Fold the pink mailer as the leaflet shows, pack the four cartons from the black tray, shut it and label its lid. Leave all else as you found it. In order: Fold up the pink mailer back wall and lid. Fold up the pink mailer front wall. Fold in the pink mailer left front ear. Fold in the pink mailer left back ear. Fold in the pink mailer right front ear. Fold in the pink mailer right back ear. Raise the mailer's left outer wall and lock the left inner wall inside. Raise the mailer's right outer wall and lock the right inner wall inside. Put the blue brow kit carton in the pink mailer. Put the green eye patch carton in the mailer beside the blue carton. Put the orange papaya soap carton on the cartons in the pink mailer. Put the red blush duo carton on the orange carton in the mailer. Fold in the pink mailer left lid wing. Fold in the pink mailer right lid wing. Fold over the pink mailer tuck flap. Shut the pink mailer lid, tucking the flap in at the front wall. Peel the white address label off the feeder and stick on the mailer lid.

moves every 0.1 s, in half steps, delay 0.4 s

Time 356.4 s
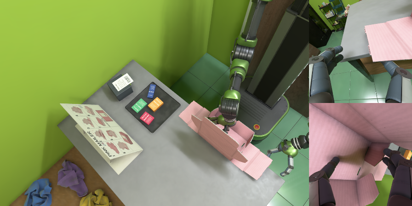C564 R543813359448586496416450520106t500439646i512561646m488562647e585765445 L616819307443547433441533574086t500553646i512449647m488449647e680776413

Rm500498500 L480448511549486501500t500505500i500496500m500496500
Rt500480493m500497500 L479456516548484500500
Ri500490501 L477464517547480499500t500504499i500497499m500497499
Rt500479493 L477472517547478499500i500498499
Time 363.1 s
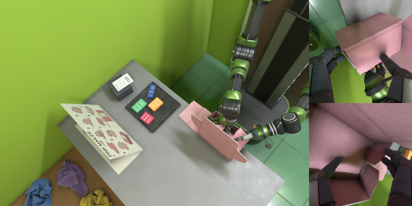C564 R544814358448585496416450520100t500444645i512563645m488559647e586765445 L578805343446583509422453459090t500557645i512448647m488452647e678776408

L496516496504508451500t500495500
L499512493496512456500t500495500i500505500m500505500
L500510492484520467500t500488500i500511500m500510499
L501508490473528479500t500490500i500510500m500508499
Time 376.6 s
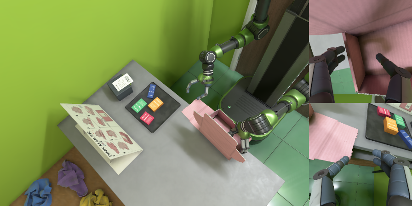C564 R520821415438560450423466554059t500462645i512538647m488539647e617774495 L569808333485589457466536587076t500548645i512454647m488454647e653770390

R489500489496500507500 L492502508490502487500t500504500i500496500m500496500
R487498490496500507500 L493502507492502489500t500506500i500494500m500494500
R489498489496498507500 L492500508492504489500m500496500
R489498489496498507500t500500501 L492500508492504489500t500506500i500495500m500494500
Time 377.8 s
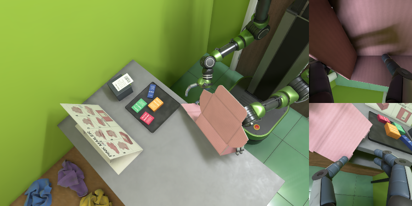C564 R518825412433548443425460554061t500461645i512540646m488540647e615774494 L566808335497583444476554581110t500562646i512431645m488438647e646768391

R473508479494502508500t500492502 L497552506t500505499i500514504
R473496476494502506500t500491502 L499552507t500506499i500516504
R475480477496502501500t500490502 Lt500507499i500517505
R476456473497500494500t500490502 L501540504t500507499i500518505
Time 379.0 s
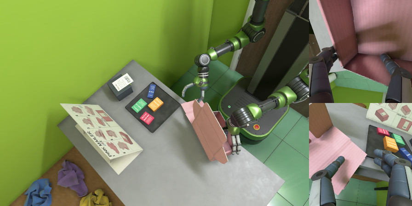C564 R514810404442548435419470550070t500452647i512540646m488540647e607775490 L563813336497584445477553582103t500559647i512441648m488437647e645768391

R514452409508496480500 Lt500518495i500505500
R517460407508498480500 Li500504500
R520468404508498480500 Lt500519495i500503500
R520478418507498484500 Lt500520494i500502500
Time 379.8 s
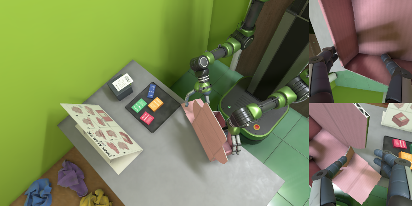C564 R519792379460565435411488543064t500459646i512540646m488540647e589775476 L563812336497583445476553581103t500560646i512442648m488437647e645768391

Lt500523492i500498500
Lt500524492i500498500
Li500498500
Lt500525491
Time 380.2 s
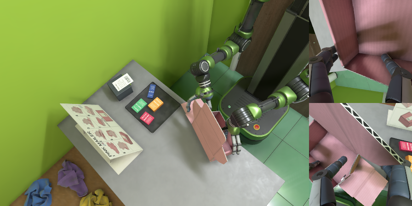C564 R520791375462567436410489542064t500459646i512540646m488540647e587774474 L563812336497583445476553581105t500561646i512440647m488437647e645768391

hold
R501498501 Lt500526490i500499499
Lt500526490
Lt500527490
hold
Lt500527490
R500500503
R496500516 Lt500528489
R489502531
R484502544 L510530507496502493500
R484500549 L506526506497502494500
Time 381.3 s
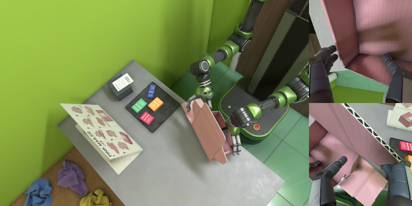C564 R520791375462567436410489542064t500459646i512540646m488540647e587774474 L563812335497583444476554581108t500562646i512437646m488437647e645768391

R484500552 L501524504499502496500
R487502552 L497520503500502494500
R499506558 L493520501503502489500
R514510562 L490518501503502480500t500522491
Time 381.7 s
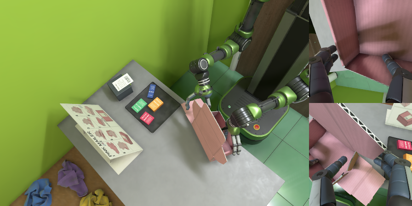C564 R519791380462566436410489542064t500459646i512540646m488540647e588775476 L563812335497583444476554581108t500563646i512437646m488437647e645768391

R532514564500502500500 L487518501504502473500t500519492
R545518562501506501500 L487520501504500470500t500516494
R549518558504514501500 L487520501504500470500t500512495
R547516552507522504500 L487518501504500473500t500510496
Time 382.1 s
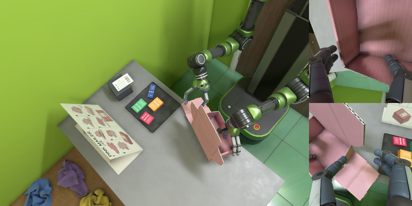C564 R518791388462566436410489542064t500459646i512540646m488540647e592775480 L562812334499585447477551583117t500571643i512437646m488437647e642766389

R538512544508526506500 L489506500t500507497
R531510537508528506500 L486492497t500505498
R525510531507528507500 L479480493t500502499
R524508530507528507500 L470470490493502501500t500498501
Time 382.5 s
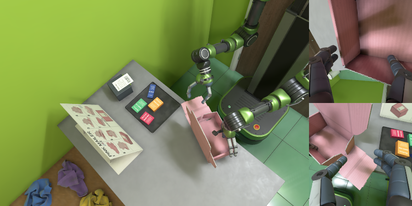C564 R524794398459567438412488546064t500459646i512540646m488540647e603776488 L560812334511587452485549586121t500576642i512437646m488437647e632760384

R523506528507528507500 L469468492494514508500t500491503
R521506527507528507500 L470474493493526516500t500488504
R520506525508528506500 L477484497493536518500t500489503
R518506524508530506500 L482492499492540520500
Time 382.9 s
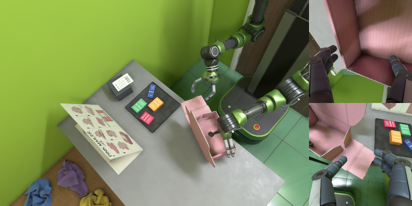C564 R529796404448568449421483558064t500459646i512540646m488540647e612775495 L557811333516587453488549586124t500579641i512437646m488437647e627756383

R518508524508530506500 L483496500492542520500
R518508524507530507500 L483498500492540520500
R520508523507528507500 L476502496493536518500
R518506521507526507500 L470506493494530514500
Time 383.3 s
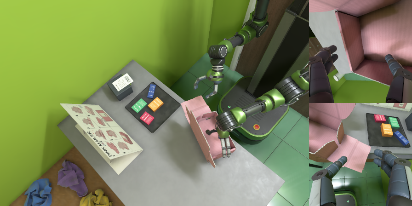C564 R531797409438568461431478569064t500459646i512540646m488540647e616773501 L552807332503586448496552586113t500567645i512437646m488437647e629758384

R513504516506520506500 L476508493496520510500
R507502510
L496502499
L500500500
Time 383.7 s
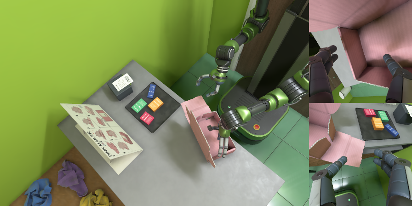C564 R534798413430567476446472579064t500459646i512540646m488540647e617772507 L547807331481582446510556582111t500565645i512437646m488437647e633761385

hold
hold
hold
hold
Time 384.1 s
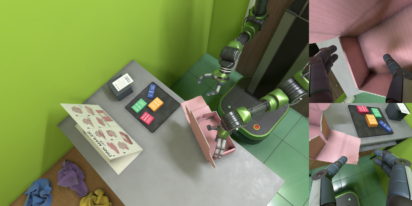C564 R535799415428567481450470581064t500459646i512540646m488540647e617772509 L545808331476581447513557581111t500565645i512437646m488437647e633761385

R503498500 L506498500
R504498501 L507496501
hold
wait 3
R504540524 L499508504
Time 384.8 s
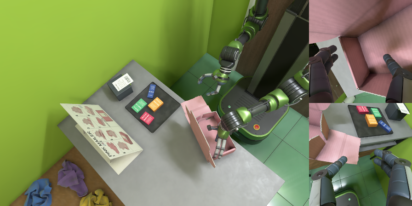C564 R535799415428567481450470581064t500459646i512540646m488540647e617772509 L545808331476581447513557581111t500565645i512437646m488437647e633761385

R508578545500502500500 L494516508500502500500
R511608554501502504500 L496522510
R511610545500500511500 L497524508
R508606528501496518500 L499524504
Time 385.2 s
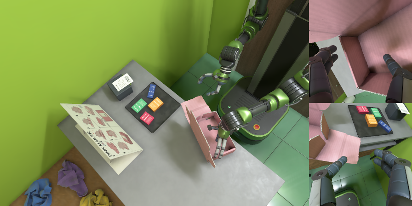C564 R535800415428566481450470581064t500459646i512540646m488540647e617771509 L545808331476581447513557581111t500565645i512437646m488437647e633761385

R501596513501494524500 L501524501
R482568496499494530500 L501526499
R460540483494494531500 L501530499t500501500
R445518476493494533500 L501530496t500502500
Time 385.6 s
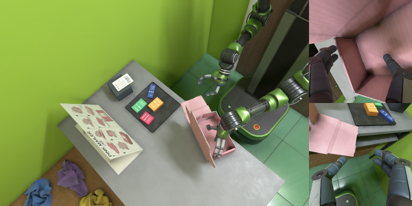C564 R536817423425563481452467581064t500459646i512540646m488540647e623768515 L545812332476581447514557581110t500564645i512437646m488437647e633761386

R441504475493494530500 L501530496t500504500m500501500
R453484479493494521500
R472462483493494507500 Lt500507499m500503500
R486436486493490493500 Lt500508499m500504501
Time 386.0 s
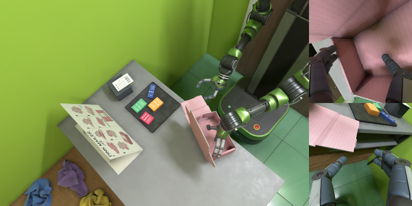C564 R532825421416549477455461581064t500459646i512540646m488540647e622769513 L545812333476582449514555582107t500560646i512437646m488435646e632760385

R490416484490486484500 Lt500509499i500500501m500505501
R496406476487484479500 Lt500510499
R497404466487484476500 Lt500511499m500506502
R496410451489484475500 Lt500511498
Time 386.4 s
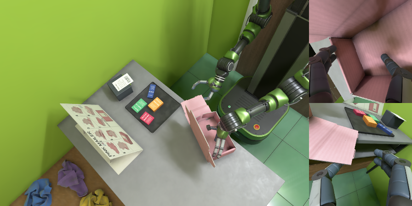C564 R526820419414542472455461580064t500459646i512540646m488540647e622770510 L545813333476583450515554583107t500560646i512437646m488434646e632760385

R492418441492488475500 Lt500512498m500506502
R484430428494492477500 Lt500513497m500506501
R477440421497494477500
R473452414499496479500 Lt500513496m500506501
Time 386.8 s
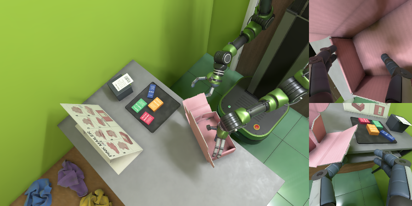C564 R526806414422550462444472578064t500459646i512540646m488540647e623771506 L545812333476583450515554583107t500560647i512437647m488435646e632760385

R473458408500498477500 Lt500514496i500499499m500506501
R475468404500498477500
R476476405501500479500 Lt500514496
R483486429 Lt500514496
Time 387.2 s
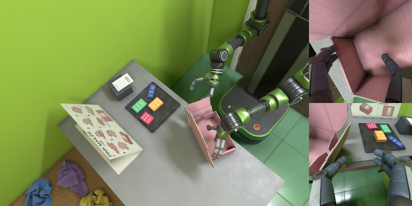C564 R523795402431558457438482576064t500459646i512540646m488540647e612774497 L545812333476583449514555583108t500562647i512437647m488436646e632760384

R490492459500500492500 Lt500515496
Li500499500m500505502
Lt500515495
Rt500500499
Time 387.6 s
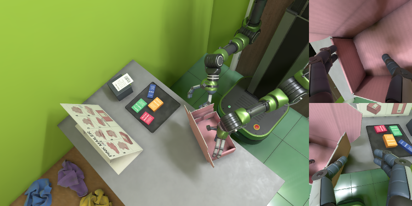C564 R520791388438566457436489576064t500459646i512540646m488540647e600776485 L544812332476583449515555583108t500563646i512437646m488437646e632760384

hold
Lt500515495
hold
R497504497 Lt500515496
R496504496t500499501
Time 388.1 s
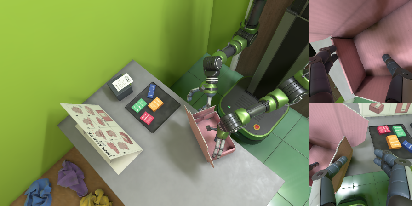C564 R520790386439567457435490576063t500460645i512540646m488540647e598776484 L544812332476583449514555582110t500564645i512436646m488437647e632760384

Lt500516496
Rt500499501 Li500501501m500504501
hold
Lm500504500
Li500501500
R500502492501502499500
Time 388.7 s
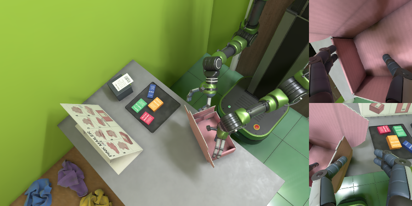C564 R519791386439567457435490576064t500459646i512540646m488540647e598776484 L544812332476583449514555583110t500564646i512436647m488437647e632760384

R507502473503508492500
R514504452506516486500t500501500i500499500m500499500 Lt500516495i500501500m500503501
R517510438506520480500t500505500i500496500m500496500
R517518435506522480500t500511498i500491499m500491499
R516530439506520480500t500519496i500485498m500485498 Lm500502501
R514540446504522482500t500499500i500499500m500499500
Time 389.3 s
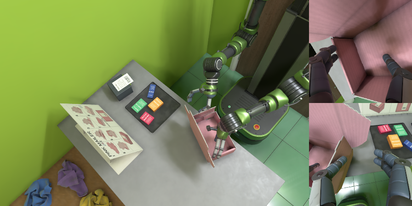C564 R520791383440569460438491578064t500459646i512540646m488540647e596776481 L544812332476583449514555583110t500564646i512436647m488438646e632760384

R511550452503522483500t500492502i500503501 Lt500517495
R508558460501522484500i500504501m500505501
R503564469499522490500t500490502 Li500502500
R501566479496522496500t500495501i500498500m500498500 Lm500502500
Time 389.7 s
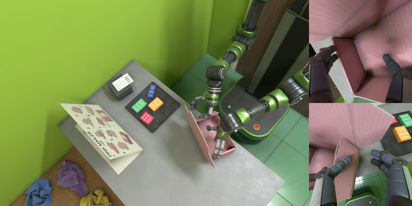C564 R523795373444577469447495584037t500475643i512529645m488529646e592775474 L544812332476583449514555583110t500564646i512436646m488437647e632760384

R499562490494518500500t500497501
R496554499496514501500t500504500i500496500m500495500
R496544504t500505500 Li500501501
R494538506501504501500i500495500m500495500
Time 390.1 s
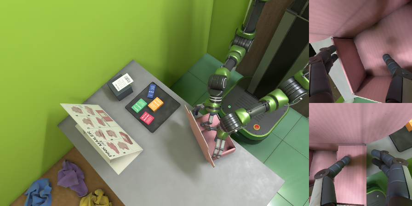C564 R524804368445580476458499591053t500464646i512533646m488534646e591774470 L544812332476583450514554583110t500564646i512437646m488437647e632760384

R494534506506502503500t500501499i500499500m500499500
R496532504511500506500t500505498i500497499m500497499 Lm500501500
R496532504516500507500
R497532503520500508500t500506499i500496499m500496499
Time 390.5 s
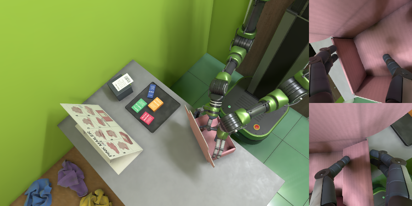C564 R524812368443579478463500593046t500467646i512530647m488529647e592774471 L544812332476583450514554583110t500564646i512437647m488438647e632760384

R497530503523500508500i500497500m500497500
R497526503520500506500t500504500 Lm500500501
R494516503i500498500m500498500 Lt500517494
R494508506504500501500t500503500i500498500m500498500
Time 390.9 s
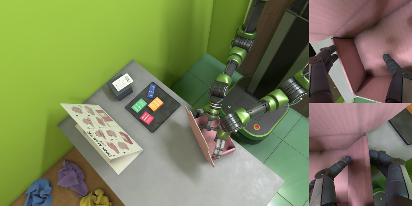C564 R524816369441579483464492593039t500470644i512527646m488527646e591774470 L544812332476583450514554583110t500564646i512437647m488438646e632760384

R494502506499500499500t500503500i500497500m500497500 Lm500501500
R496500507496500499500t500503500
R496500507496500499500t500504500i500498500m500498500 Li500501500
R494498508496500499500t500505500i500498500m500498500
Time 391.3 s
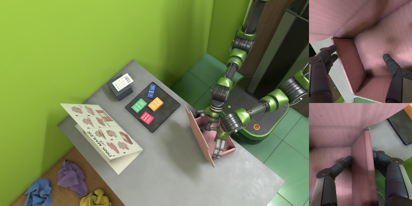C564 R523819369438578490464484592034t500473644i512524646m488524646e591773468 L544812332476583450514554583110t500564646i512437647m488437647e632760384

R494498508496500499500t500507499i500497500m500497500
Rt500509498i500497499m500497499
R494500506t500510498i500496499m500496499
Rt500511497i500496499m500496499 Lt500516495
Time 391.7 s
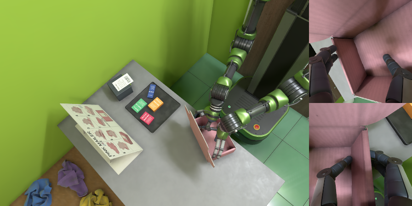C564 R523819370439578488464486592032t500472645i512522646m488521646e591774469 L544812332476583450514554583110t500565645i512437647m488437647e632760384

Rt500512497i500496499m500496499
hold
Rt500514496i500496499m500496499
Rt500515496
